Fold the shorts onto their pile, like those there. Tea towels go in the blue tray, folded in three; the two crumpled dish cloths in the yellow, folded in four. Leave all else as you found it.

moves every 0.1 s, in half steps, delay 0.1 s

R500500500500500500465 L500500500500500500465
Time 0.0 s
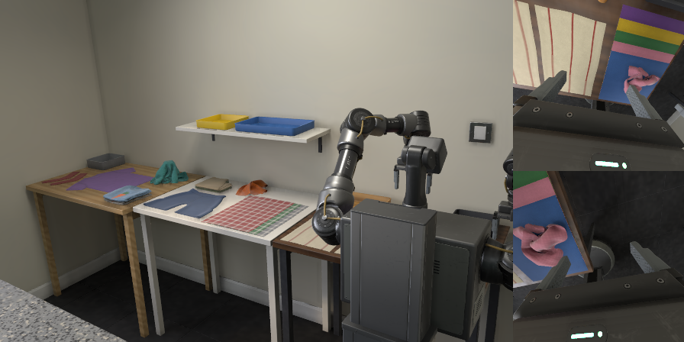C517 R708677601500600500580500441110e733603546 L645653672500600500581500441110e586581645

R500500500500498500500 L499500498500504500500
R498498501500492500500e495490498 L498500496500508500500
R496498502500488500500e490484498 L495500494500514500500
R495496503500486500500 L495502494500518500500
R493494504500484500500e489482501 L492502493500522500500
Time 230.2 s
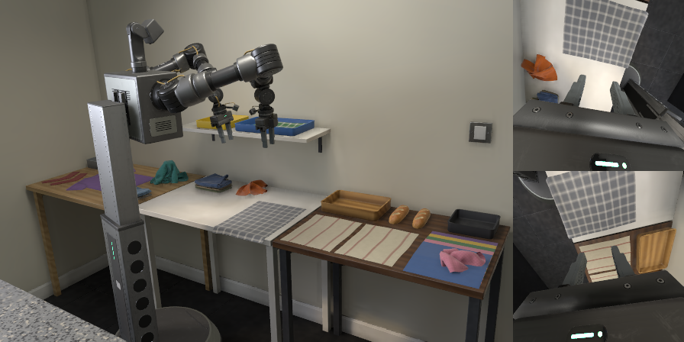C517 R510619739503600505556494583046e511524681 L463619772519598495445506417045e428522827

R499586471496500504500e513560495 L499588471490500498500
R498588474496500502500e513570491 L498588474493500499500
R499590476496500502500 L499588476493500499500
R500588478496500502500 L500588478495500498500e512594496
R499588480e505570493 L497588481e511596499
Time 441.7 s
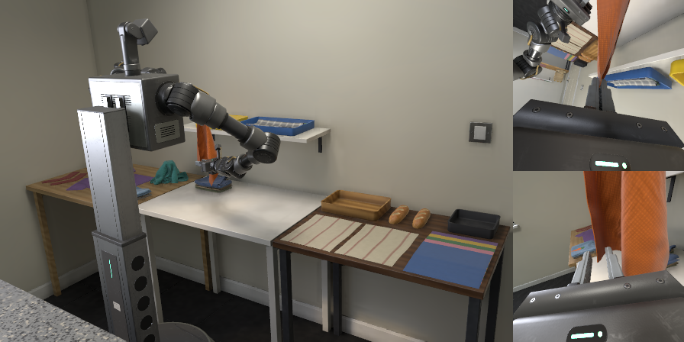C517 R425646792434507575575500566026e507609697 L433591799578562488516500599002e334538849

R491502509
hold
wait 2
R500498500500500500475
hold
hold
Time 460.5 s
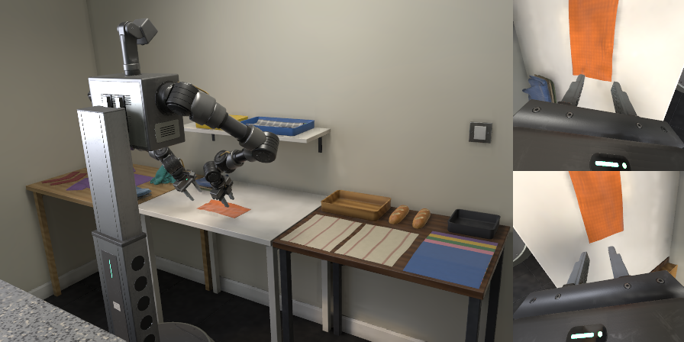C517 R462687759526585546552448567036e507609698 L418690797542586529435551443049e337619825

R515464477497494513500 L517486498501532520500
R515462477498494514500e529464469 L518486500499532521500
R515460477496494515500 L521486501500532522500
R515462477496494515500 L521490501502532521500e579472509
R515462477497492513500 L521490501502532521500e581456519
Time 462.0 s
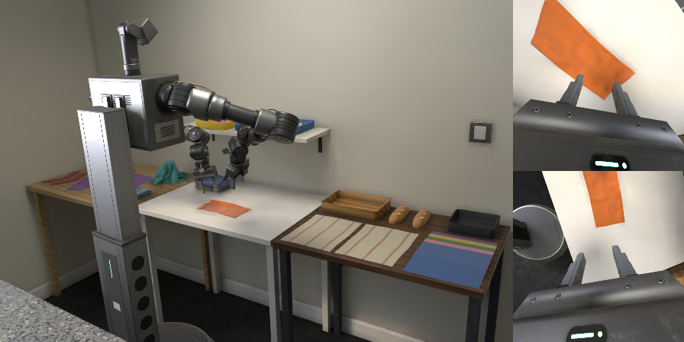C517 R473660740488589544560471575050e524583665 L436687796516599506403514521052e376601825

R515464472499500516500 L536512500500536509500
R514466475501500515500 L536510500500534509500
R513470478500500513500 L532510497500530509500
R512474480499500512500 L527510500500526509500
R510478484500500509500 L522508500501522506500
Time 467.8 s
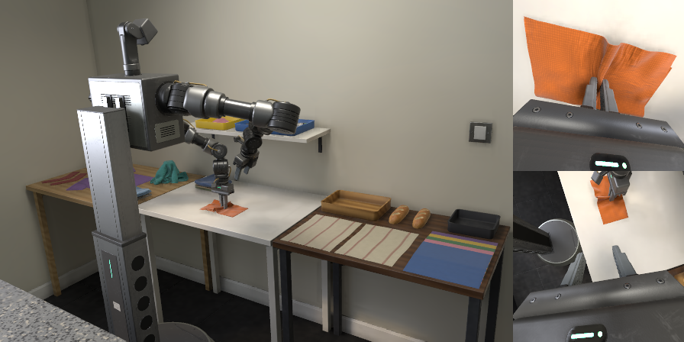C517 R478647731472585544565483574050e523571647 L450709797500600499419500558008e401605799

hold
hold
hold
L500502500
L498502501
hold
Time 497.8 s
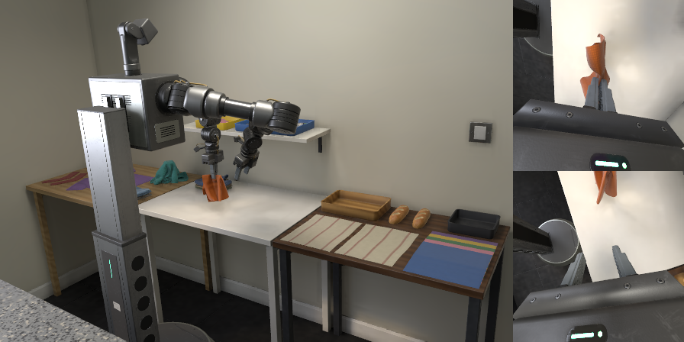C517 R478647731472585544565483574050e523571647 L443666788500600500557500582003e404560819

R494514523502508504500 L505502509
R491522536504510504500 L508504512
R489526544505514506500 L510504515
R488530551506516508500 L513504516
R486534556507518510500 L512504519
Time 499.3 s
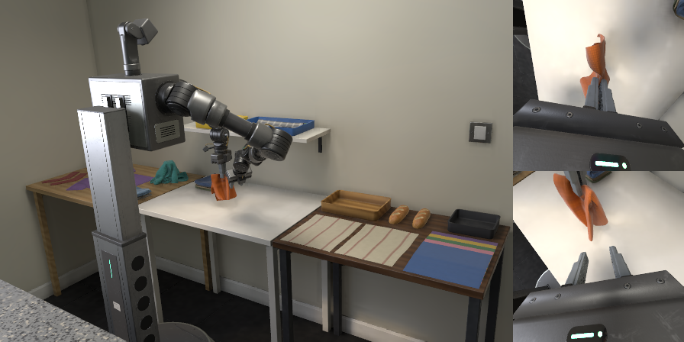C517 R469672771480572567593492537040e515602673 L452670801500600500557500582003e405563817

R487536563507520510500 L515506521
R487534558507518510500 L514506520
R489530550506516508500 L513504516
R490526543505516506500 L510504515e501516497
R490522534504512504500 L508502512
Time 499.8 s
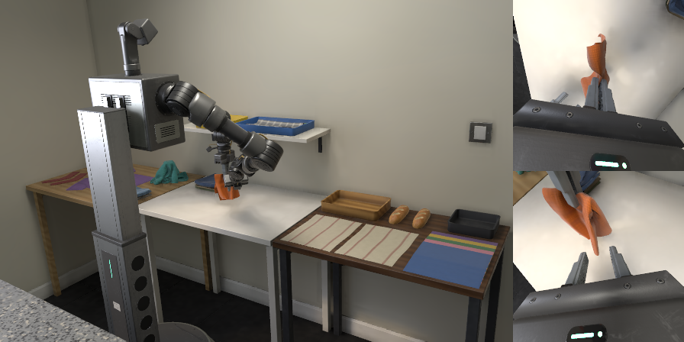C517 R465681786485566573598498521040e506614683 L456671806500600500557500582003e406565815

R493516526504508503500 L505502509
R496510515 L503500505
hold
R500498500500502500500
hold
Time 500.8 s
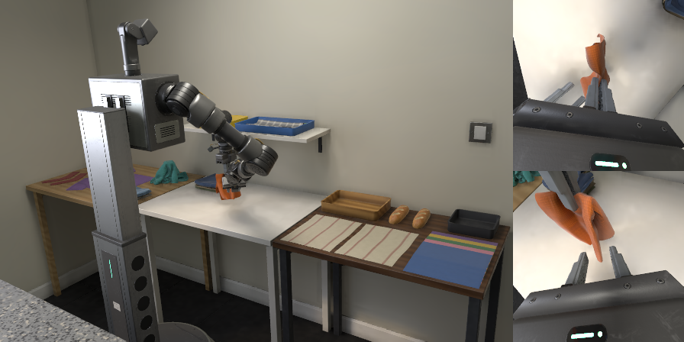C517 R464684792489564576599500514040e502618686 L457672808500600500557500582003e406567815

hold
hold
hold
hold
hold
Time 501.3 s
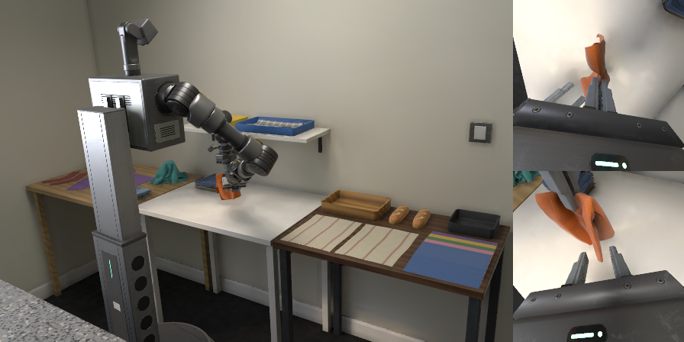C517 R464684792489564576599500514040e502618686 L457672808500600500557500582003e407567815

hold
hold
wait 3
R496510511500500500494
R496520522
R493528535500498500500
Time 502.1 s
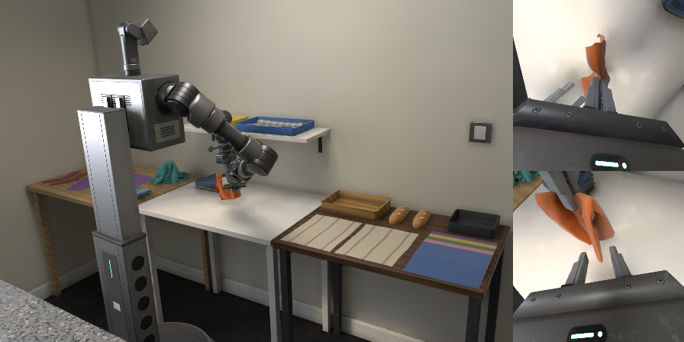C517 R464685792489564576599500514040e502619687 L457672808500600500557500582003e407567815

R493532539
R494530537
R494524528
R496514515
hold
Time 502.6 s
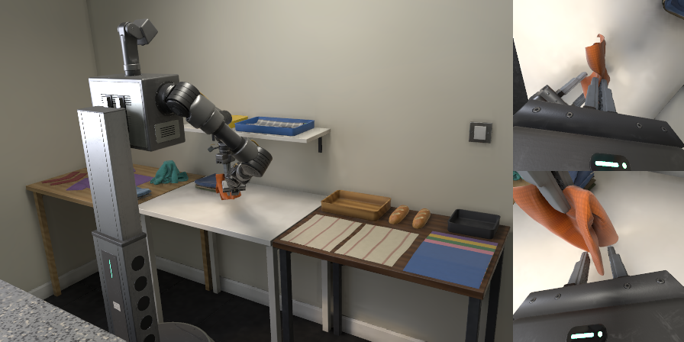C517 R463692801488564576599500515034e496622695 L457672808500600500557500582003e407567815

hold
R500498500500500500466
hold
hold
hold
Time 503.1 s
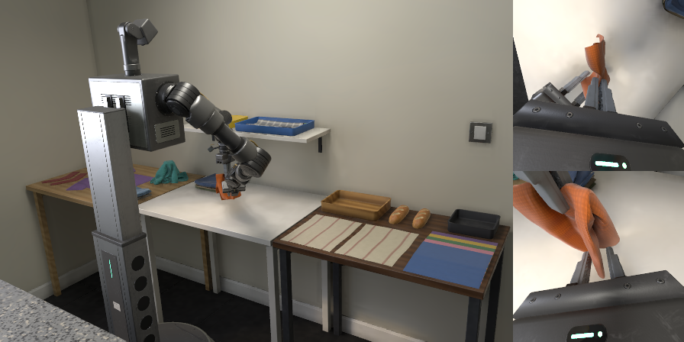C517 R462692801488564576599500515021e495622695 L457672808500600500557500582003e407567814

hold
hold
hold
hold
hold
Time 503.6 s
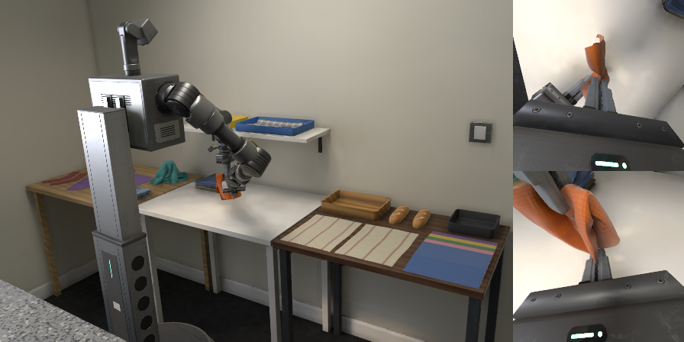C517 R462692801488564576599500515003e495622695 L457672808500600500557500582003e407567815

hold
hold
R495502491 L499504498
R492502484 L499510498
R486504476e502500486 L499516498502500499500
R484506472 L499520498504500498500
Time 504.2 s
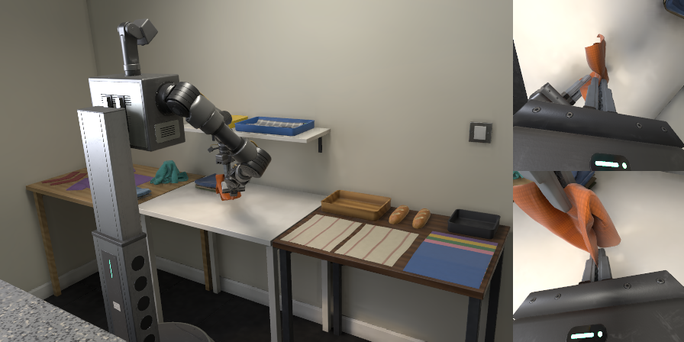C517 R462693800488564576599500515003e495623694 L457673808500600500557500582003e407568814

R479508468 L496524497504500498500
R480506465 L496526496504500498500
R478504466 L498524496504500498500
R478504466 L498524496504500496500e496524500
R478504466 L496524496506500495500e491528505
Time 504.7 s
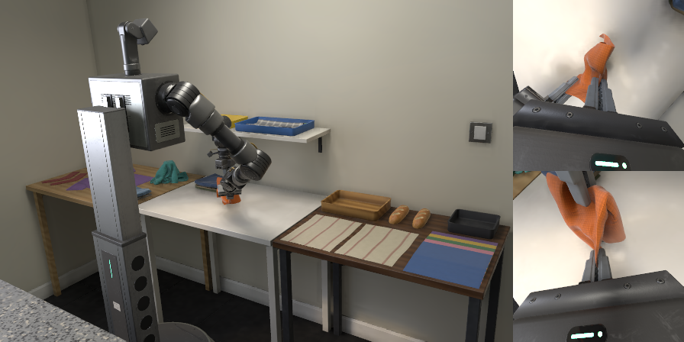C517 R457694793488564576599500515003e495624689 L457679807502600503557497582004e407572813

R480500465 L492524493508500494500e488528506
R478500466 L488524490509498495500e487530505
R477500464 L485524488511498495500e483534506
R478500466 L485524488509498495490
R478498466 L487524487508500494500
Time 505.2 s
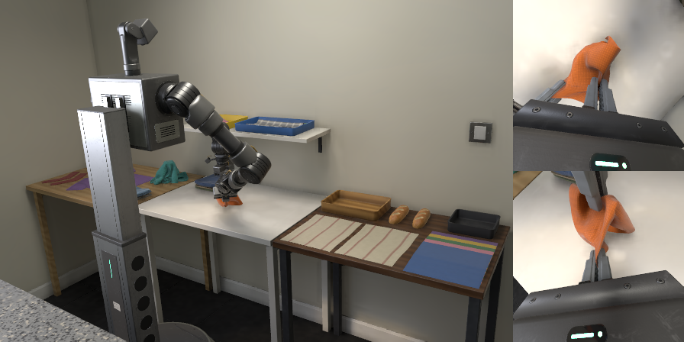C517 R453694785488564576599500515003e495625683 L454685804505600508557491582005e404579814

R479502468 L486524489
R477506467 L487524491505498497500
R477508469 L487524493
R477510467e495506482 L487524493
R479510468e495504482 L487522496
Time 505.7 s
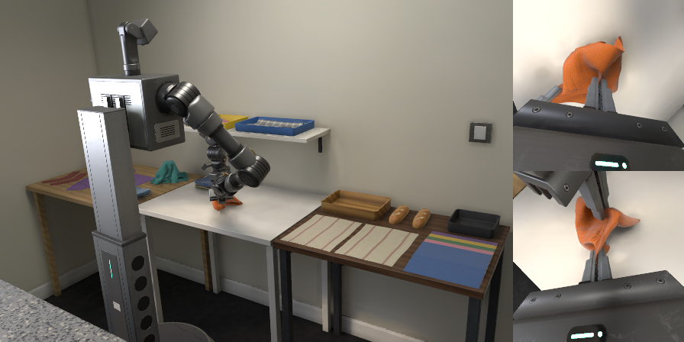C517 R448694780489564576599500514003e493627679 L451691798508599509557488581003e402584813

R479512468e493506481 L487522496
R477514469e490508480 L485524496
R477514467 L487524496
R475512463 L485526492
R473512460 L483528488
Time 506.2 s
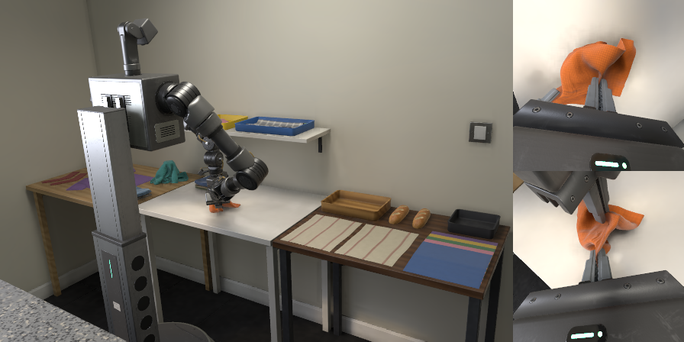C517 R445698775489564576599500514003e491629676 L447696793508599509558488581003e401588812

R470512459 L480530488
R471512461 L480528488
R473510464 L482526491
R477506469 L486520498
R484502477 L492514506
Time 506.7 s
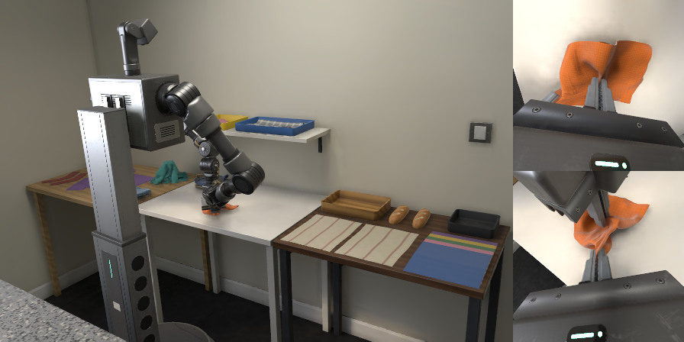C517 R440701768489565576599500514003e488631672 L442702786508599509558488581003e400594810

hold
hold
hold
L500500500500500500500
hold
hold
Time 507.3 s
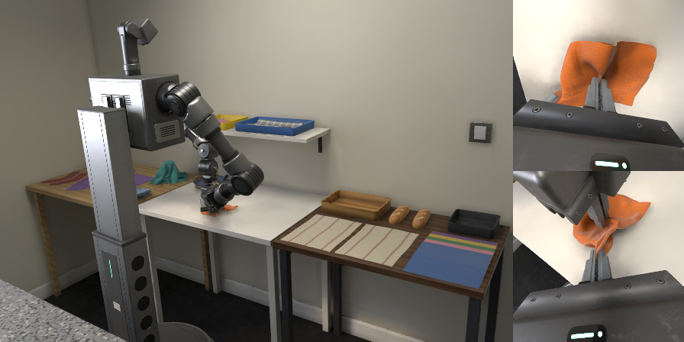C517 R439702766489565576599500514003e487632670 L441704784508599508558489581003e400595810

hold
hold
L500500500500500500500
hold
hold
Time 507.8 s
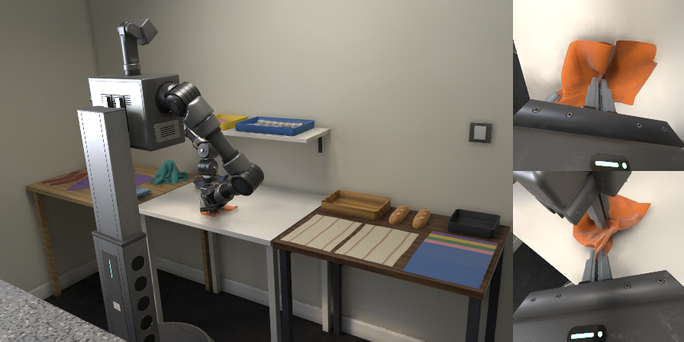C517 R439701766489565576599500515003e487632670 L441703783508599507559490580003e400595810

hold
L500500500500500500500
hold
hold
hold
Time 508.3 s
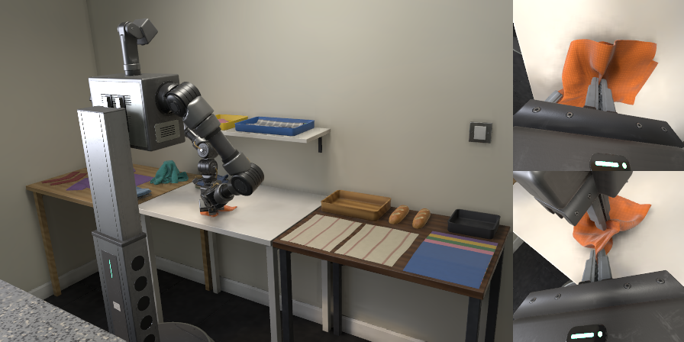C517 R438701765489564576599500515003e487632670 L441703782508600505559491580003e400595810

L501500506502498499510
L503504523508496498506
L506508538513492500512
L504506529
R500500500 L503500514506496499512
L499498507
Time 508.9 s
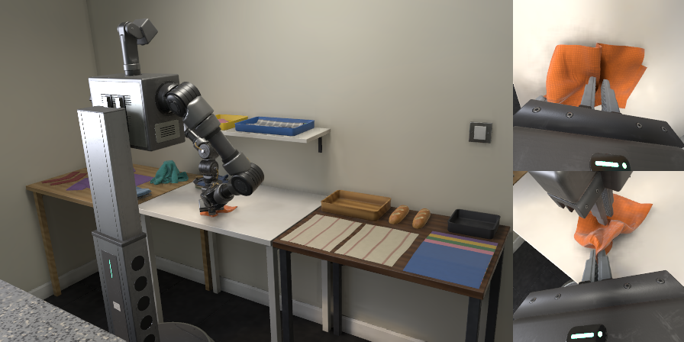C517 R438701765488564576599500515003e487632669 L442704787507599511556486582019e400595809

L498498505502498499506
L499498507503498501500
L501496506503500501505
L503488505
L501476506498500501504
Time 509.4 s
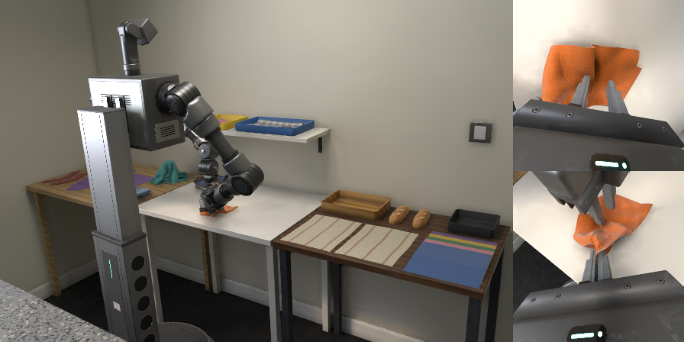C517 R438701765488564576599500515003e487632669 L442703789508599514556484582031e400595809

L502462508496498502500
L503452510495500503505
L504446512496500504500
L502446513496498504510
L501448515495490503500
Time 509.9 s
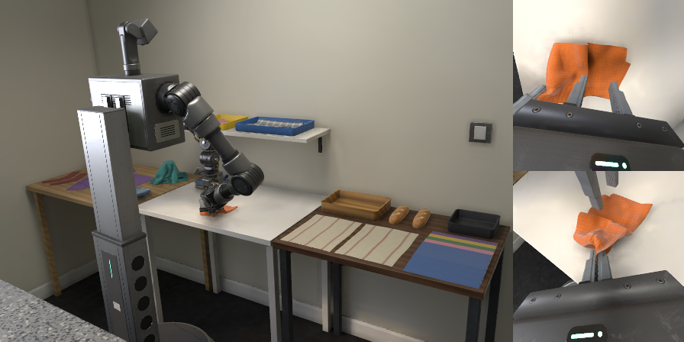C517 R438701765488564576599500515003e487632669 L442693791505599511555488582046e400588813

L500450518494482501500
L499454521494472501500
L498454523495464503500
L498458523493460504500
L499460521492460502500
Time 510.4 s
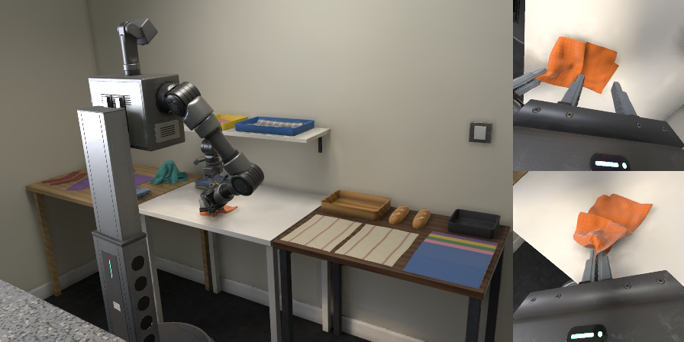C517 R438701765488564576599500515003e487632669 L442681796502600507537493593050e398580820

L498468519494466501500
L498476514496474502500
L499486507496486502500
hold
hold
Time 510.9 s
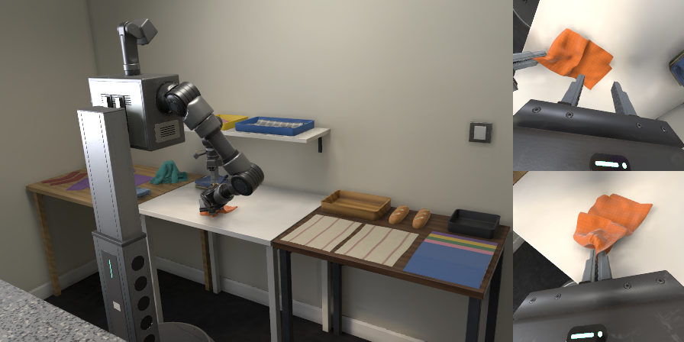C517 R438701765488564576599500515003e487632669 L442675799500600502515498599050e395577823

hold
hold
R501496502 L496500502499494498500
R501490502502498499500 L493498504496488497500
R502486504 L491496505494482496500
R503484505503498501500 L490494503493480495500
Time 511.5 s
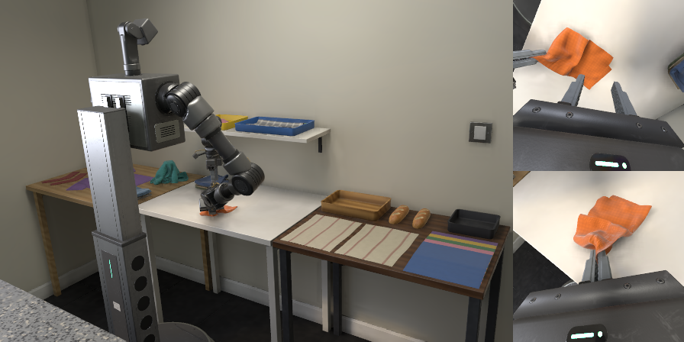C517 R438700765488564576599500516003e488631669 L441675800501600501510499599050e394577825

R504482507503498501500 L487494505493478495500
R505480506503496501500 L487494505490476494500
R505476506 L486494507490472494500
R505476506503496501500 L484494508489470492500
R504474507503496501500 L484492508487468493500
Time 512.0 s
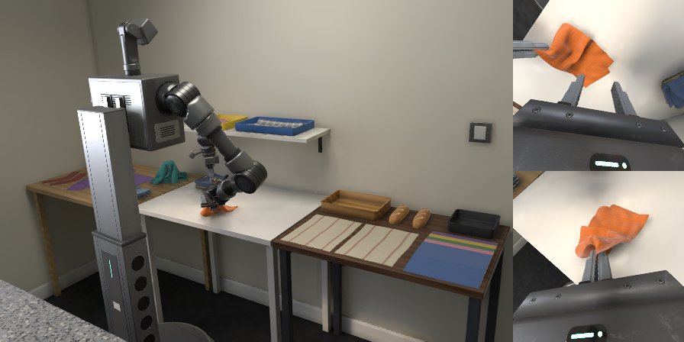C517 R439695767486563577598500518003e490630669 L438673801506600494490506599050e386579830

R505474509503496501500 L483492506487466493500
R505472509503496501500 L483492506487466493500
R506470508504494500500 L483494506487464491500
R506470508504494500500 L484492508487464491500
R505470509503494501500 L484492508487464491500
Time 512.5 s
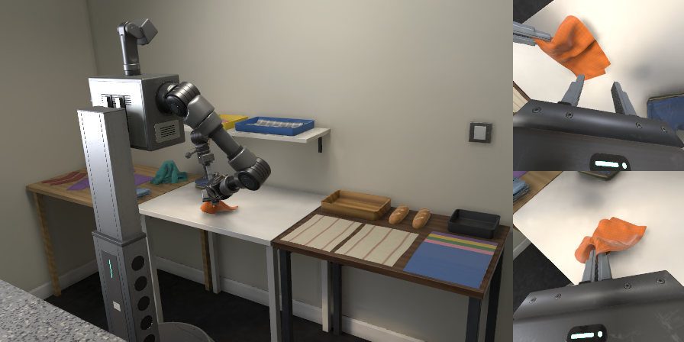C517 R441689769482560578598500522003e494627669 L434671803516598487462518591050e373582837

R505470509503496501500 L484494508487466493500
R506470508503496501500e519482506 L486496507487466493500
R505470506504494500500e519482506 L488496506489468492500
R506470508504494500500e521482505 L487496505489468492500
R504472507505494502500 L487496505486470494500
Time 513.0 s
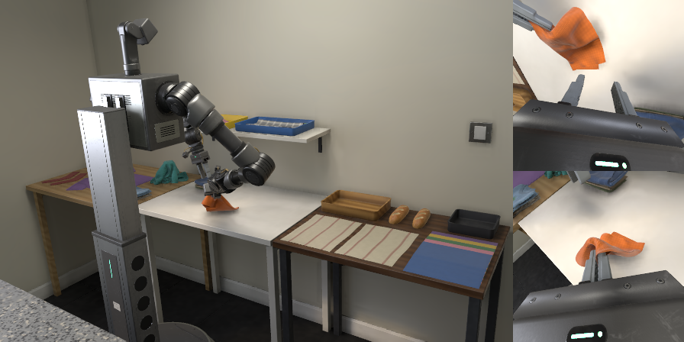C517 R442681771479558579597500526003e498623670 L431670805527595483440530574050e360585841

R505470509504496503500 L488496504482474496500
R505468506504496503500 L488498504480474497500
R506466508505494502500 L489498501479474495500
R506466508505494502500 L489498501479474495500
R505466509505494502500 L490496503480476497500
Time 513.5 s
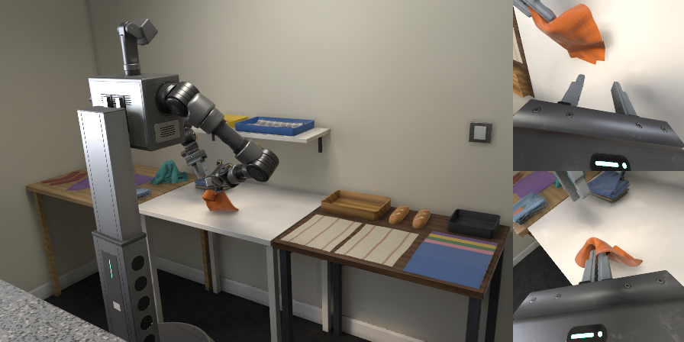C517 R443674773475555580595500530003e502619671 L428669805535590476426543552050e349589842

R504466507505494502500 L488498504480476497500e461506502
R506464508505494502500 L488498504480474497500
R505464506505494502500 L489498501480474497500
R506462508505494502500 L489496501480474497500
R506462508505494502500 L489496501479474495500
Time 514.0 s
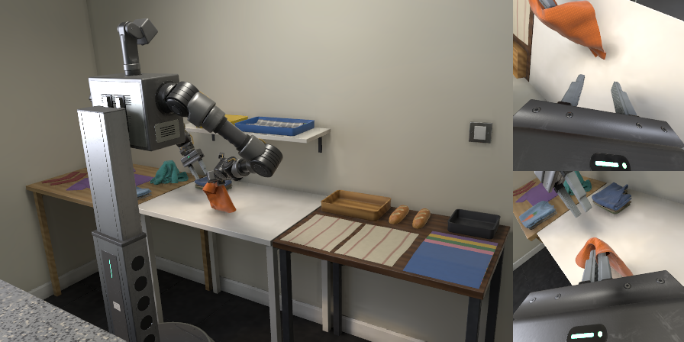C517 R445665775470551581594500535003e506615671 L425669806544585470419552527050e339591843

R505462506506494504500 L489498501479474495500
R504462507506494504500e519476506 L490498503480474497500
R504464507505492502500 L492498502480474497500
R506462508505492502500 L492496502480474497500
R505462506505494502500 L492498502479474495500
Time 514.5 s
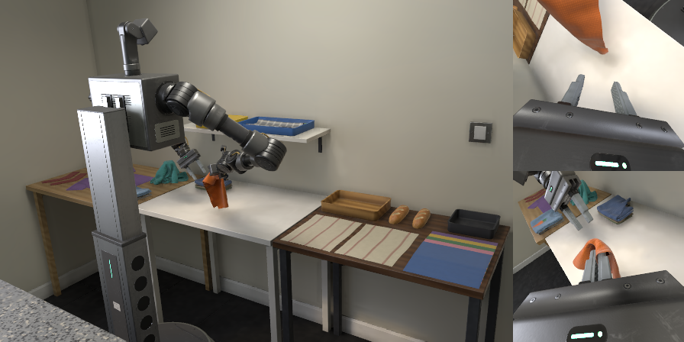C517 R446656776465546581592500540003e510609672 L423668807554578467418557499050e328595841

R505462506505494502500 L492496502479474495500
R503464505506494504500 L491498500480474497500
R503462505506494504500 L492498502480474497500
R503464505505494502500 L495498503480474497500
R504464504505494502500 L493498499476478497500
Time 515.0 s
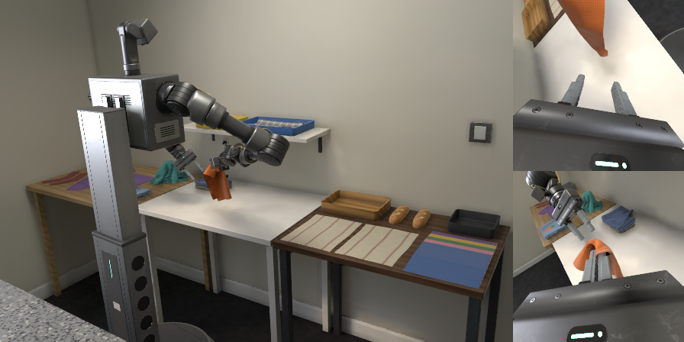C517 R447647778460542582590500544003e513605672 L421667807563570467423557471050e319598838

R505464506506494504500 L492496497473480496500
R504462504506494504500 L493498499470480497500
R502460504506494504500 L493498499467480497500
R502458504506494504500 L492500497467480497500
R502458504506492504500 L492500497467480497500
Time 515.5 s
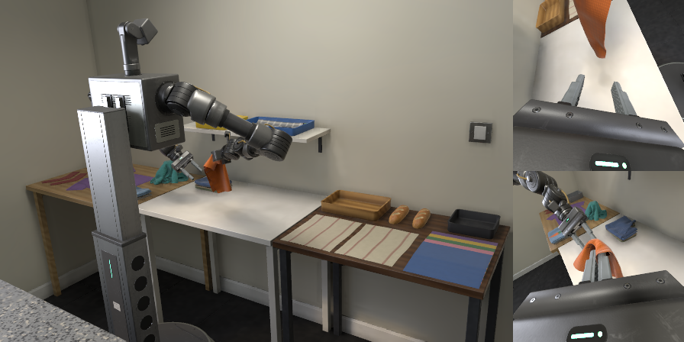C517 R448637779455536582588500548003e516601672 L419667807571560463432548445050e312601835

R503458505506492504500 L493500499467480497500
R503458505506494504500 L493500499465478497500
R502460504504494504500e513476504 L492500497465478497500
R502460504504494504500 L492500497467480497500
R504460503506494504500 L493500499469480496500
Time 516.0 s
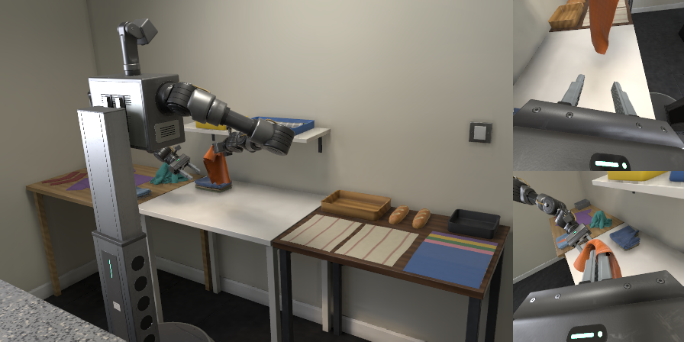C517 R449627780450531581585500553003e519596672 L417667806579547461444530422050e306605831

R504462503506494504500 L494500501470482497500
R504466503505494502500 L495500498472482498500
R501468502505494502500 L496500500474484497500
R501472502504496503500 L495502498477486498500e489510488
R501476502504496503500 L496502500480488497500
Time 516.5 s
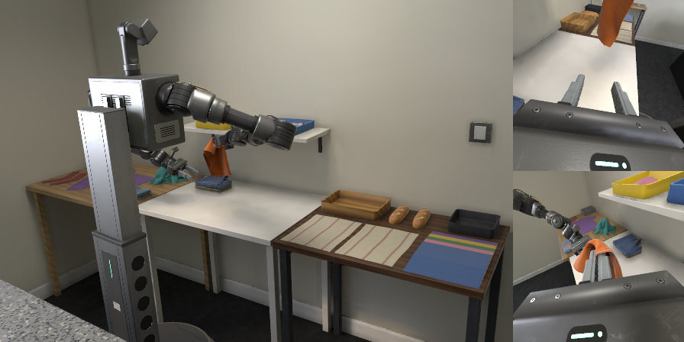C517 R449619781445526579582500557003e521591673 L416667806586536464458510410050e301609826

R501480502 L498502501483490497500
R501484502503498501500 L498500501487492497500
L500498500493496499500
hold
L499500498
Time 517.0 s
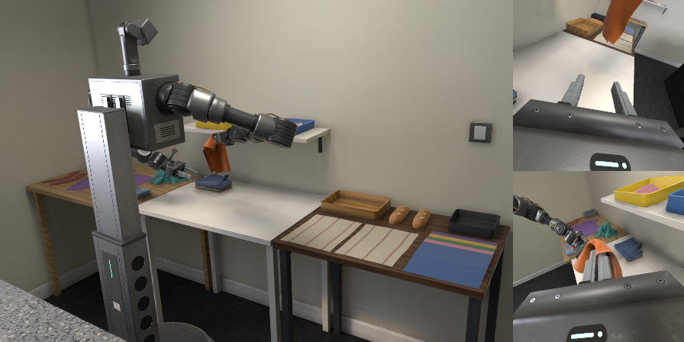C517 R449615781444524579581500558003e521590673 L415667807589531465464501407050e299611823

hold
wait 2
L500500500
hold
L501500497500498500494
L503498492500492496500
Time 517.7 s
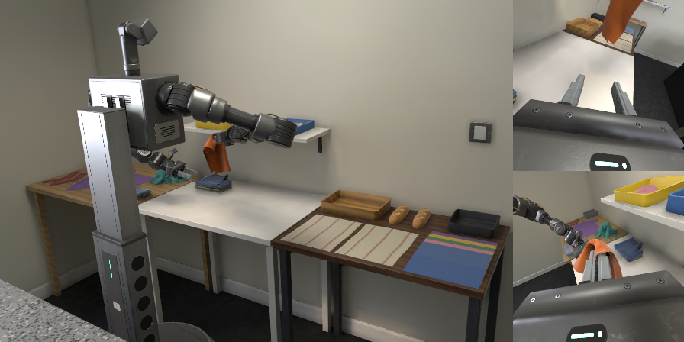C517 R450615781444524579581500558003e521590673 L415667806589531465463501407050e299611823

L506496486499486494500
L507494479499480489500
L508492476498476487500
L508490471498472487500
L508490471499468485500
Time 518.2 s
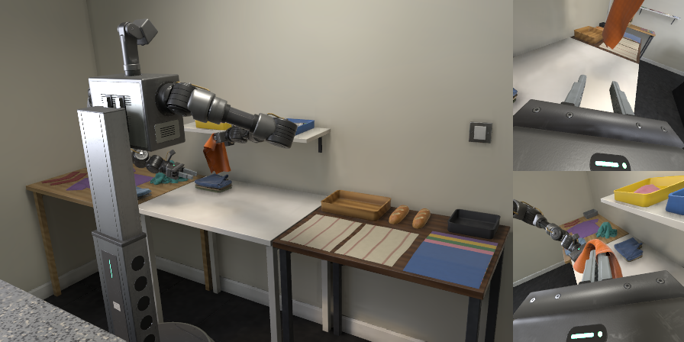C517 R449615781444524579581500558003e521590673 L417666803594525477475502403044e296616817

L510490470499466485500
L511490470498466483500
L514488470498466483500
L516490474498466483500
L516490478499468485500
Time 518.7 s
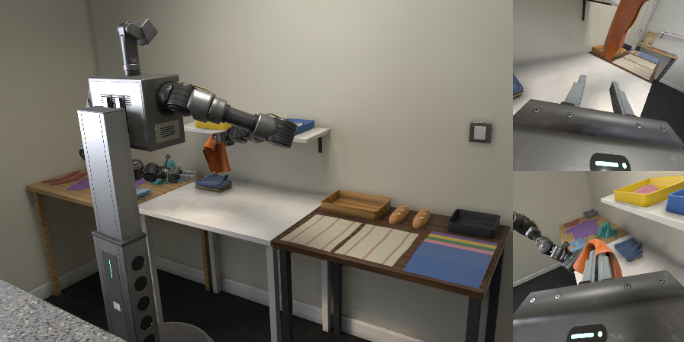C517 R449615781444524579581500558003e521590673 L419664796599512503503502400044e294627801

L520492481499470485494
L524490486502470486500
L529490486504468485500e543542422
L529488487506468486500e551540418
L531490486506470486500e554536417
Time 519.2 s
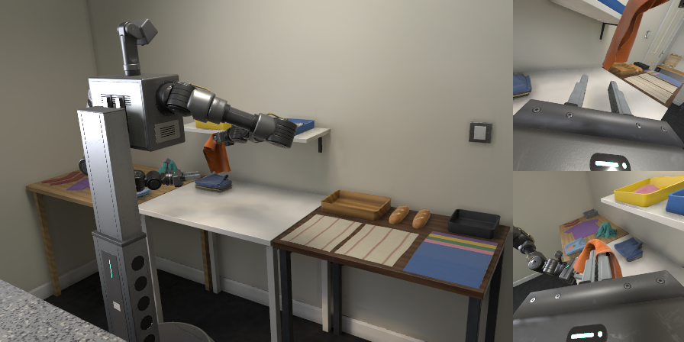C517 R449615781444524579581500558003e521590673 L425661791596499529529500404038e300639781

L529490487507470487500e557534417
L528490488505474488500
L521492489504478491500
L514494493503486492500
L507496496501492497500
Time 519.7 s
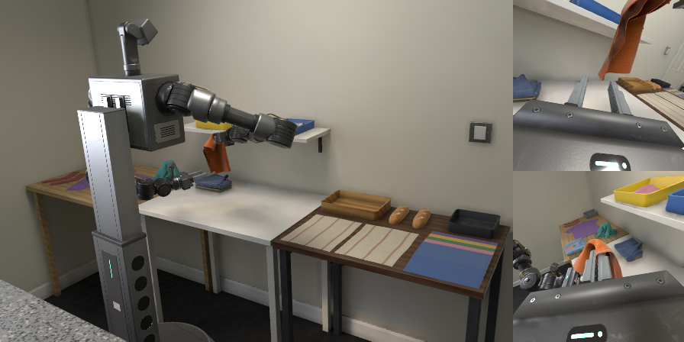C517 R450615781444524579581500558003e521590673 L431659788586488550550501413038e313646764

hold
hold
hold
L506500504501500497490
L515498508502502495500
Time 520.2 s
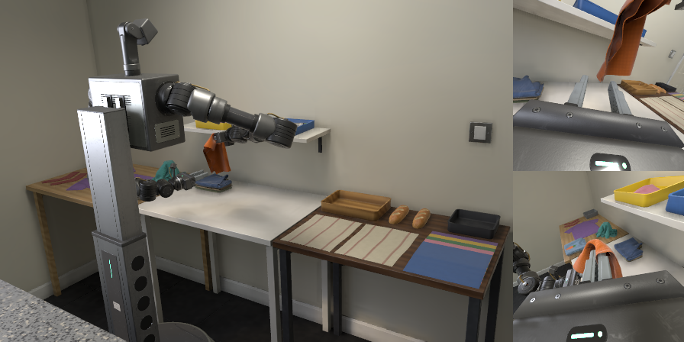C517 R449615781444524579581500558003e521590673 L432658788584487553553500415038e316647761

L524496512503502492500
L528496515504500491500
L530496516504500491500
L530496514505500493500
L524496512505502493500
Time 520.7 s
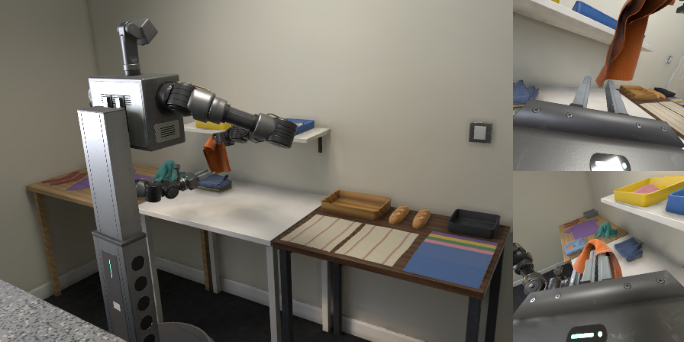C517 R450615781444524579581500558003e521590673 L438658791583480552553499415028e322648761

L518496509
L510498506501500497500
hold
hold
L498498501500500500472
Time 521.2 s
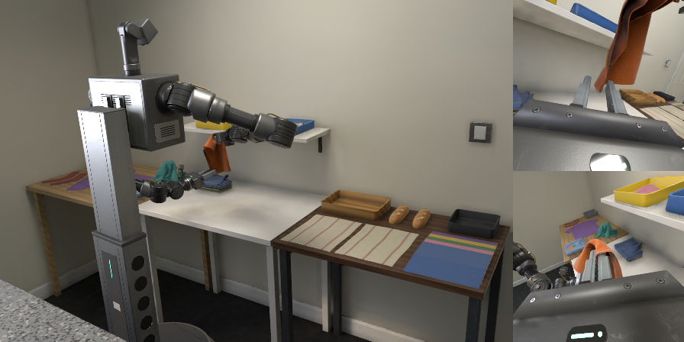C517 R450615781444524579581500558003e521590673 L442657793583476551552499415028e327648762

hold
L500500500
hold
hold
hold
